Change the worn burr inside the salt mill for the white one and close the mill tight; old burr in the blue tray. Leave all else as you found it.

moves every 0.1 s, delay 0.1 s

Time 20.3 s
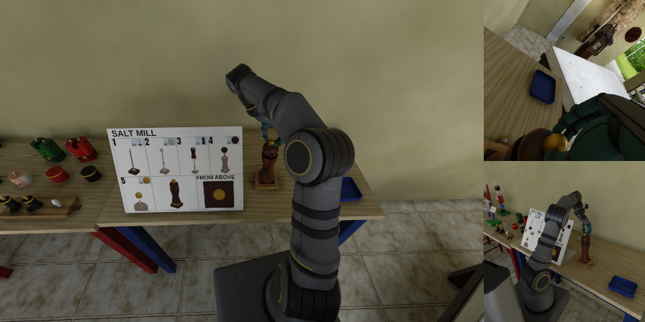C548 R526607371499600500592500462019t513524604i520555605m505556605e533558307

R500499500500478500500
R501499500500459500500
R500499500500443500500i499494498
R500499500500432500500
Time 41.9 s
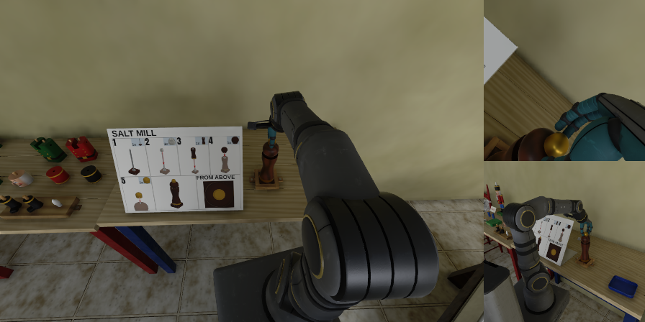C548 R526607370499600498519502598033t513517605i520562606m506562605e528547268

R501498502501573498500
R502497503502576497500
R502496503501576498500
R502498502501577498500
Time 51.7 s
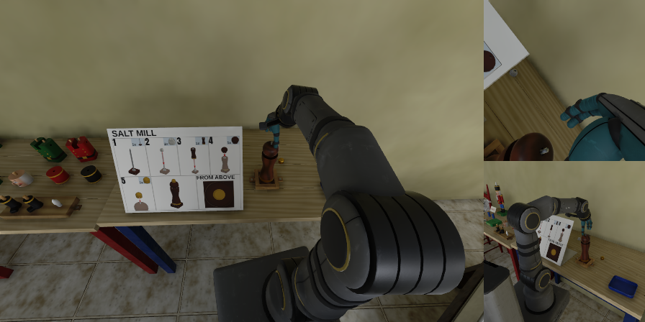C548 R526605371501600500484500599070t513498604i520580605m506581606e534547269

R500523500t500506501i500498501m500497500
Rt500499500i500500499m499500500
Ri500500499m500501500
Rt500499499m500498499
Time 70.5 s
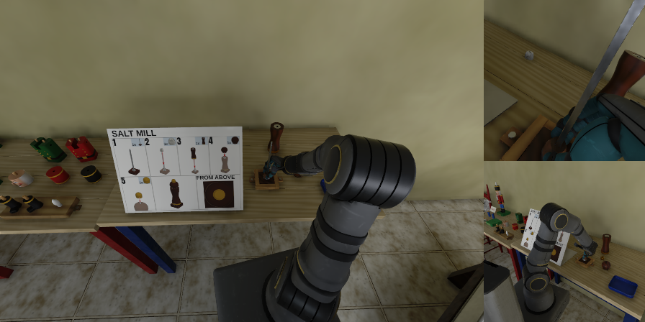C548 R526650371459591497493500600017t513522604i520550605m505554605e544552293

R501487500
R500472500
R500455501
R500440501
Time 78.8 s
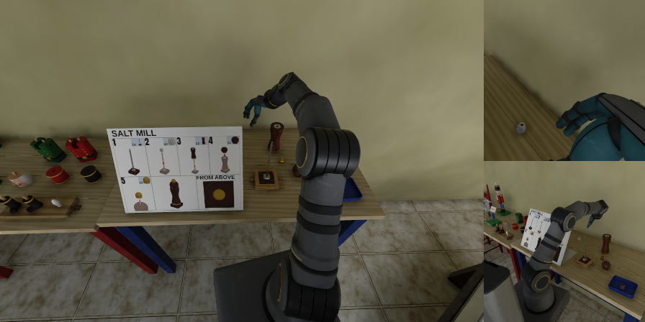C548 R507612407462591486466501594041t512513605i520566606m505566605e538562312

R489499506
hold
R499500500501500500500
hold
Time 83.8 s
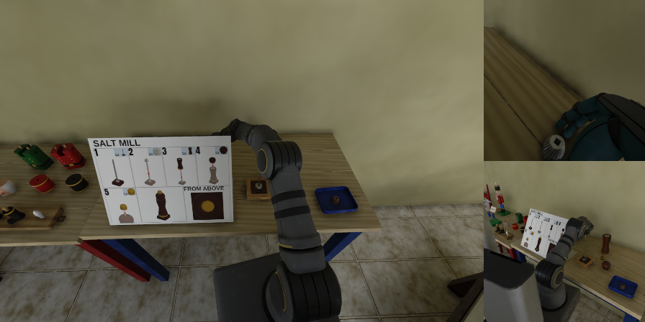C549 R465659410462591485463500593037t513515604i520564606m505564605e521586326

Ri500493500m500495500
Rt500504500i500493500m500495500
Rt500504500i500493500m500495500
Rt500504500i500493500m500495500
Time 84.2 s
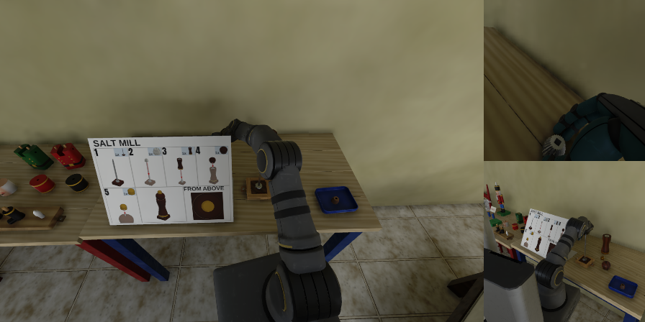C549 R465659410462591485463500593026t513519604i520556606m505559605e521586326

Rt500504500i500493500m500495500
Rt500499500i500498499m500495500
Rt500503499i499496498m500499499
Rt501509498i499495498m500498498
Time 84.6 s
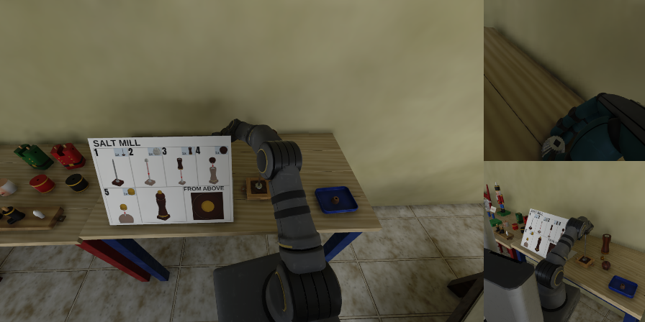C549 R465659410462591485463500593019t513520605i520551606m505554606e521586326

Rt501514497i499494498m500497498
Rt501514496i499493498m500495498
hold
Rt501513497i499492498
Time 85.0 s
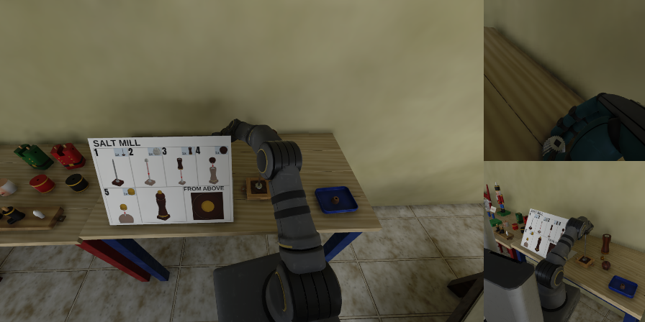C549 R465659410462591485463500593017t513522604i520550606m505553605e521586326

hold
hold
hold
R500491500
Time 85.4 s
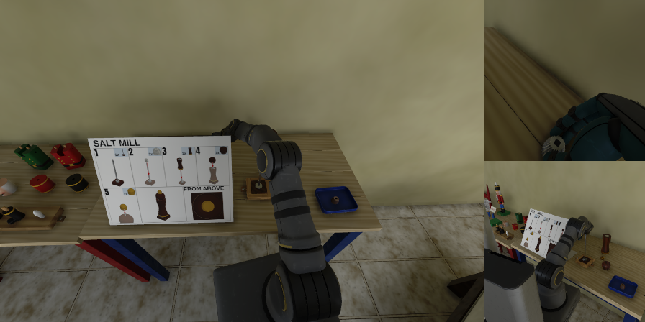C549 R465659410462591485463500593017t513523604i521550606m505553605e521586326

R500480500
R500462500
R502447499
R507435496
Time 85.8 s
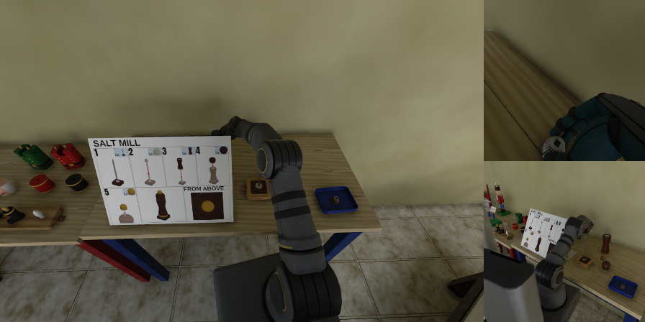C549 R465654410462591485463500593017t512523604i521550606m505553605e521584325

R514430492500501500500
R525433485500503500500
R536439479500505500500
R546447473499506500500
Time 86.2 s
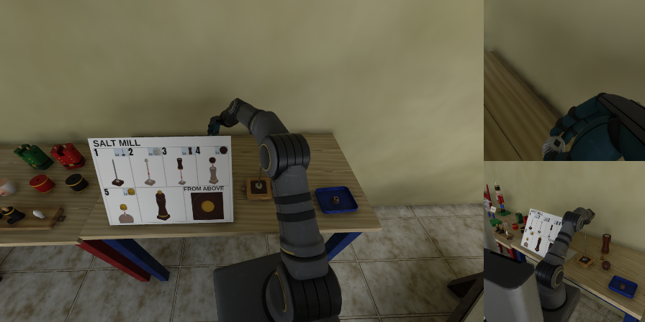C549 R468634408462591486464499593017t512523605i521550606m505553605e522574319

R551454468499506500500
R554459463499506500500
R554463459499506500500
R552466454500506500500
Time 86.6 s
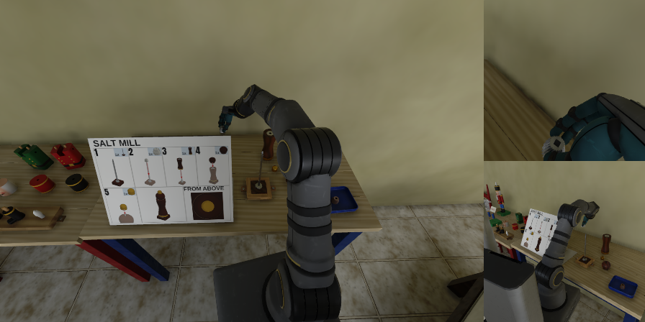C549 R483618399461591488470500596017t512523605i521550606m505553605e529560306

R550469450499505500500
R547473445499505499500t503513496i498492497
R544475442499505499500
R542477440499505499500
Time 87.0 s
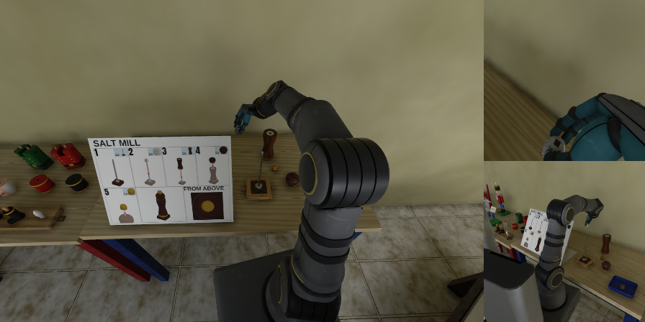C549 R498608385460591491477499597017t513523604i521550606m505553605e532551288

R539479440499504500500
R534486447499503500500
R528493455499503500500
R519504469
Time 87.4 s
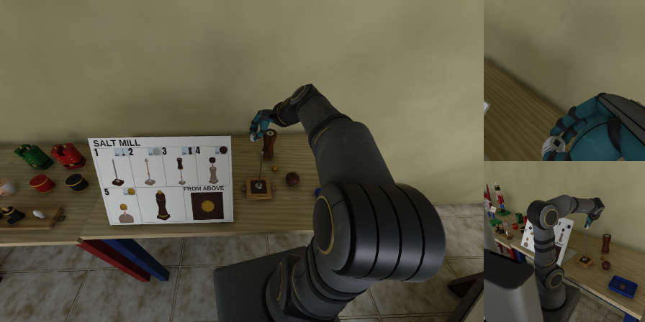C549 R511601367460591493482499598017t513523604i521550606m505553605e531548268

R512511482
R506512492
hold
hold
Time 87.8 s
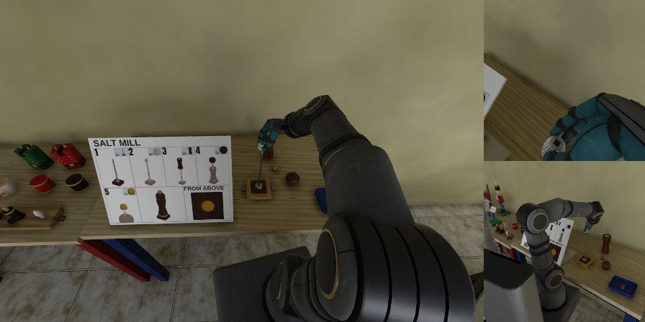C549 R516603359460591494484500599017t513523604i521550606m505553605e530549261

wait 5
R500500501
hold
hold
R500501501500499500500
R500502502500498500500
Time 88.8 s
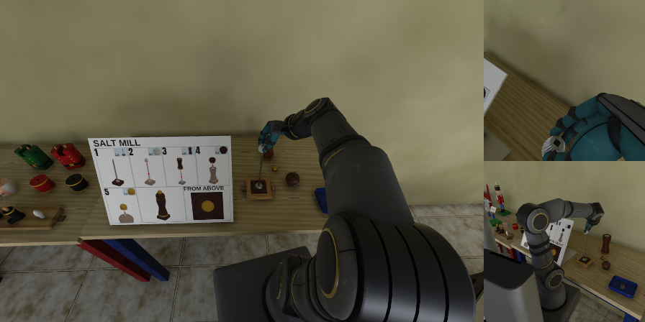C549 R516604359460591493483500599017t513523604i521550606m505553605e530549261

R500504502500497500500
R500506502
R500507502
R500508501
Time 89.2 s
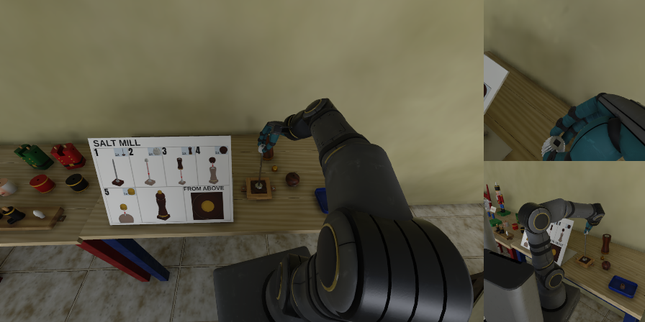C549 R516606359460591492481500598017t513523604i521550606m505553605e530549262

R500508501
R501507501
R501507501
R501507501
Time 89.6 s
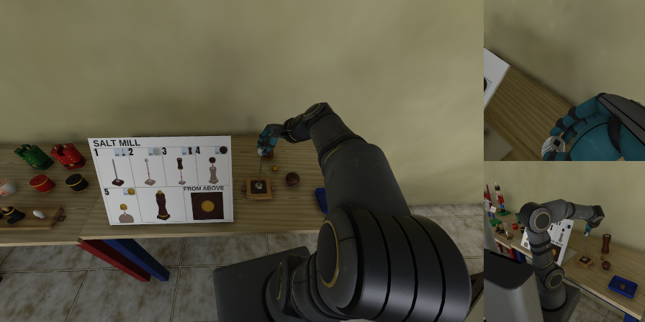C549 R516608359460591492481500598016t514523604i521550606m505553605e530549262

R500508500t501513496m500496499
R500508501
R500508501
R501507501
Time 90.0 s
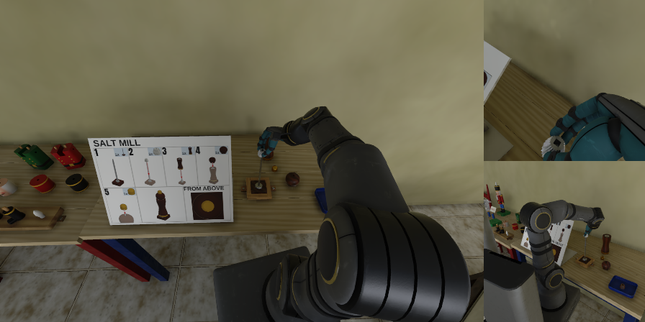C549 R516610359460591492481500598017t513523604i521550606m506553605e530548263

R501508501
R500508500
R500507500
hold
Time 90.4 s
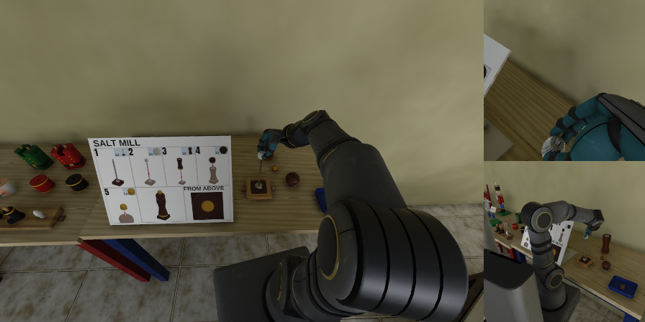C549 R516613359460591492481500598017t513523604i521550606m506553605e531548264

hold
hold
hold
R500508501
R500518501
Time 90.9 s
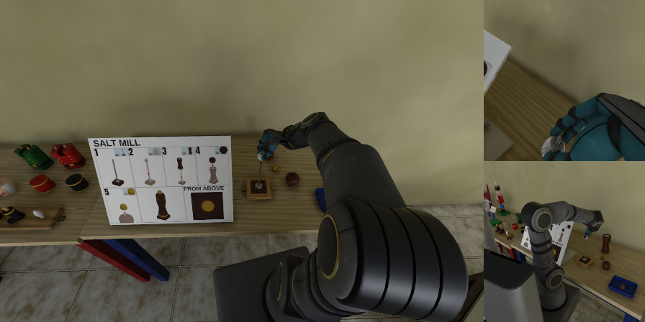C549 R516614359460591492481500598017t513523604i521550606m506553605e531548264

R500533501
R501545501
R500553501
R501556500
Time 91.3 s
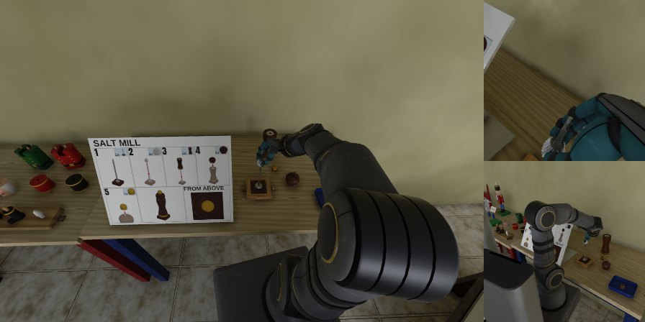C549 R516623359460591492480500598017t513523604i521550606m506553605e531548267

R501557500
R501557500
R500552500
R500545500
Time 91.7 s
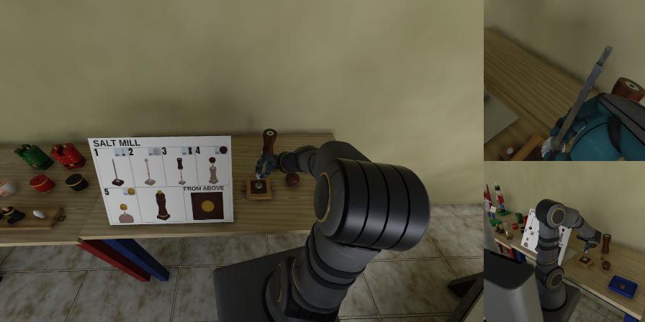C549 R516641359460591492480500598017t513523604i521550606m506553605e533549277

R501533500
R501522500t502510498i498494498m500497499
Rt501503500i499498500m500499500
R500505501t500499500i500501500m500501500
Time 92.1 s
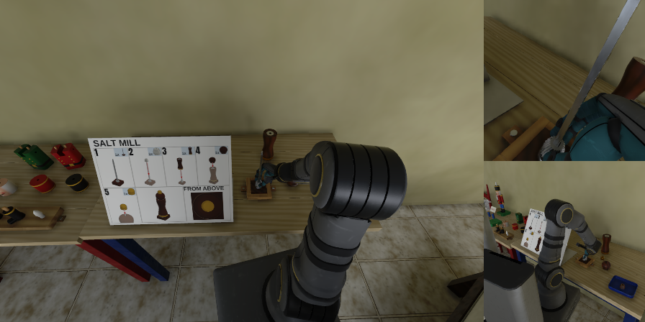C549 R516652359460591492481500598017t513522604i521550606m506553605e534551286

Ri500501500m500502500
Rt500499500i500502500m500502500
Rt500498500i500502500m500503500
Rt500495500i500507500m500506500
Rt499490499i500513499m500509500
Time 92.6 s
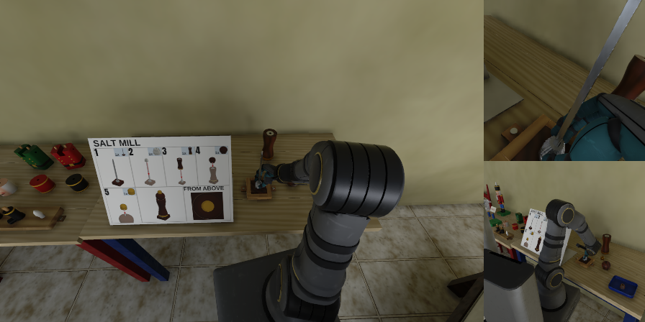C549 R516652359460591492481500598022t513520605i521553606m506556605e534551287

Rt500493500i500511499
Rt500498500
Ri499502500
Rt500502500
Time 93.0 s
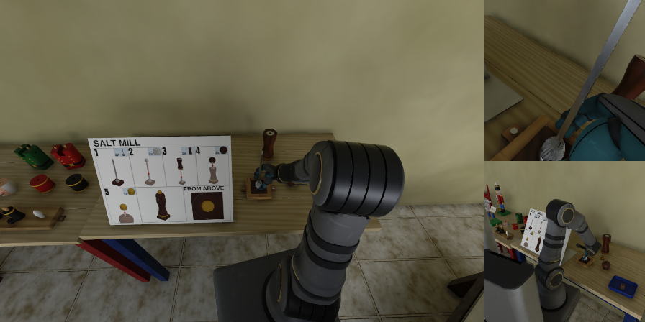C549 R516652359460591492481500598040t513512604i521564605m506564605e534551287

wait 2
R500491500t500498500i500502500m500503500
R500479500t500497500i500503500
R500461500t500492500i500508500m500508500
R501446501t500498500i500502500m500502500
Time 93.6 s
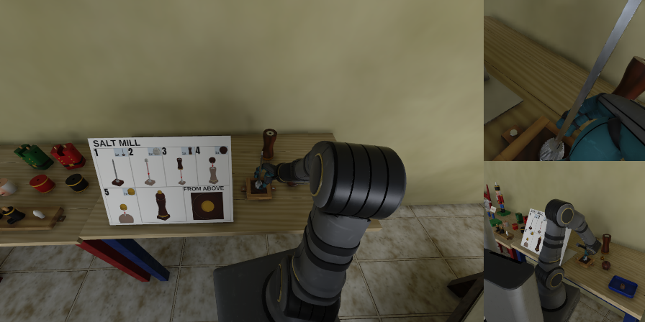C549 R516650359460591492481500598042t513512604i520566605m506567605e534551286

R501436501t500494500i500506500m500506500
R503434503t500498500i500502500m500502500
R508443508500501498500t500493500i500507500m500507500
R515455516500502495500t500490500i500509500m500509500
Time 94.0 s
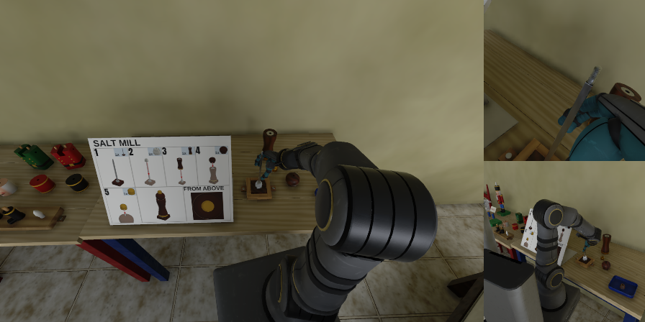C549 R516633359460591492481500598053t513507604i520573605m506572605e533548273

R526471528500503492500
R534482541501504489500
R537491553501506486500
R533494563502507483500
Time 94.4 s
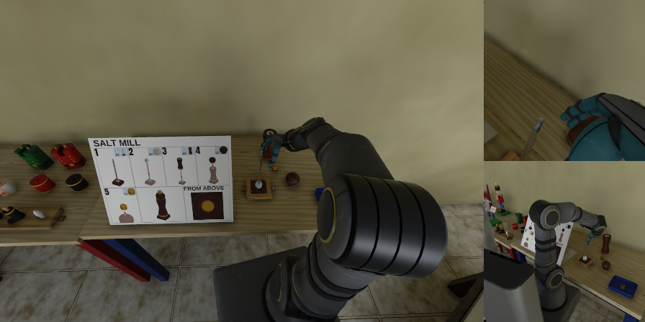C549 R522621366466594493483501599071t513497604i520581606m506581605e533548273

R520495570502507482500
R506496573503507482500
R494498570503506484500
R488501562503506485500
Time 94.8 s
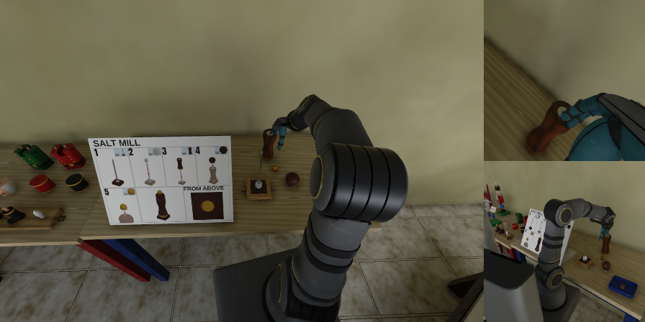C549 R531619386483599496490502599072t513497604i520581606m506581605e534551288

R488506546503505488500
R491511530502504491500
R494510515502502494500
hold
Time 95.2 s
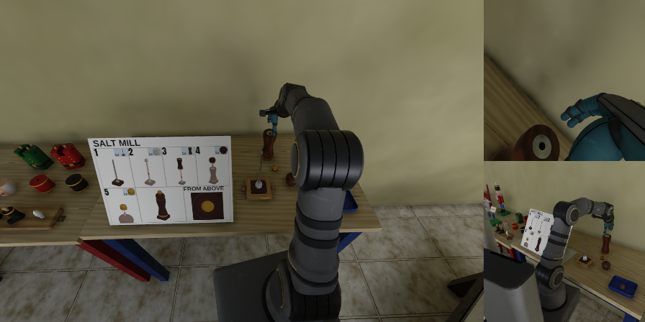C549 R528621402497600499496501600072t513497604i520581606m506581605e531557300

hold
R500501501
hold
hold
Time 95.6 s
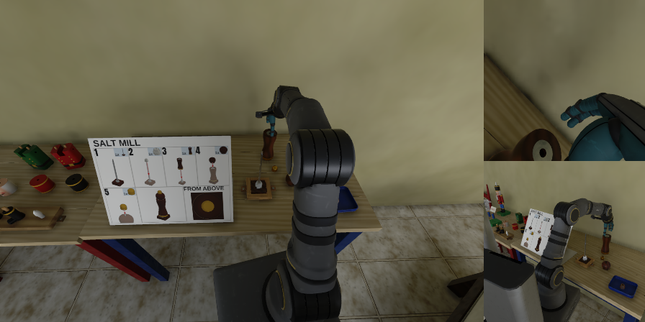C549 R527622404500600500497500600072t513497604i520581606m506581605e529558302

R500508499
R500515499t500502500i500498500m500499500
R500523499t500505501m500498500
R500524499t500502500i500499500m500499500
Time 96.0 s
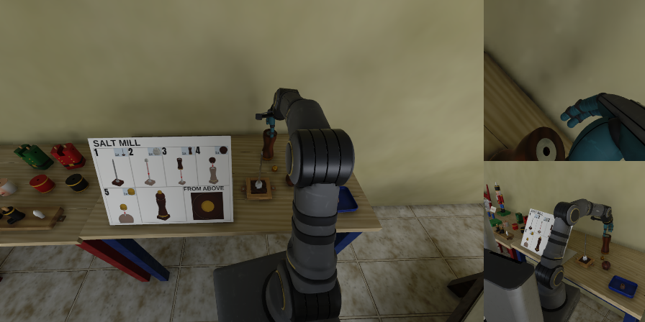C549 R527626404500600500497500600069t513498605i520580606m506580605e529558302

R500518500
hold
hold
Rt500503500i500498500m500498500
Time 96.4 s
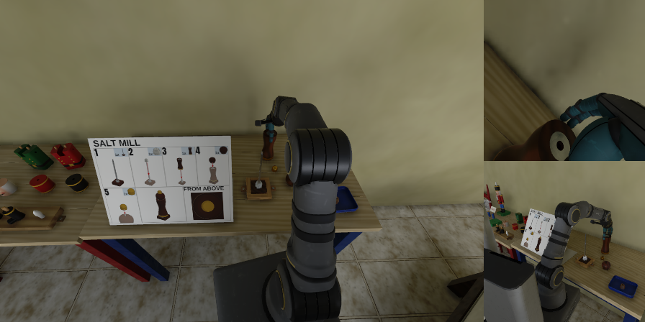C549 R527630404500600500497500600068t513499604i520580606m506580605e529559303

Rt500505500i500496500m500495500
Rt500505500i500496500
Rt500505500i500496500m500495500
Rt500505500i500496500m500495500
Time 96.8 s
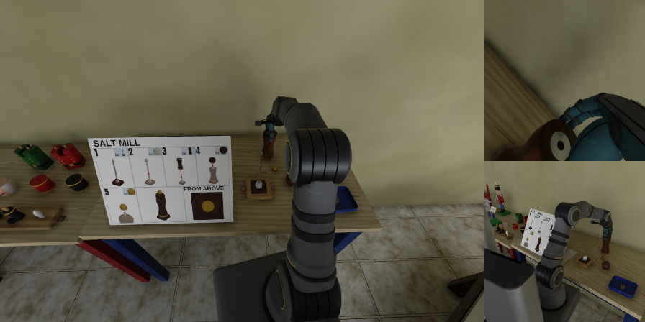C549 R527630404500600500497500600060t513504604i520576606m506576605e529559303

Rt500505500i500496500m500495500
Rt500505500i500496500m500495500
Rt500499500i500496500m499500500
Ri500496500
Rt500505500i500499500m500498499
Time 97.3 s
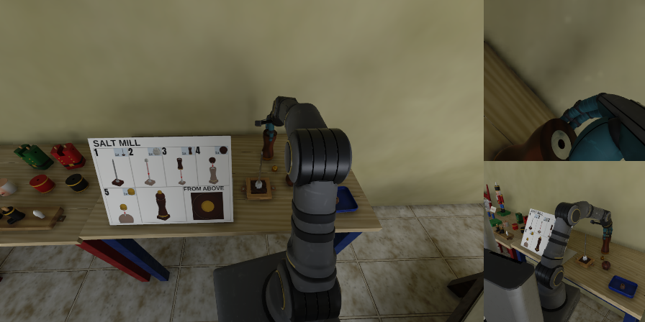C549 R527630404500600500497500600053t513505604i520571606m505572606e529559303

Rt500513500i500498500m500494499
Rt501520499i500495500m500491499
Rt501518498i500493500
Ri499492499
Rm500490498
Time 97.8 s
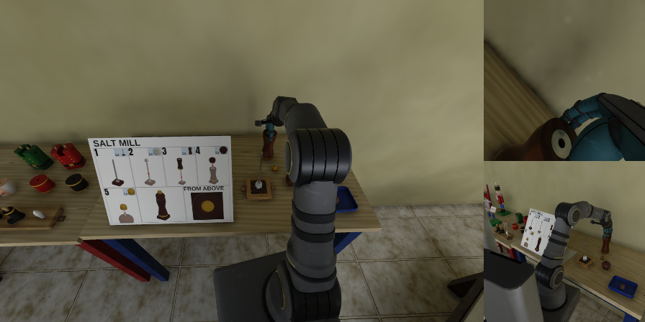C549 R527630404500600500497500600050t513508605i520571606m505571605e529559303

hold
hold
R500492499
R500482497
R498466491
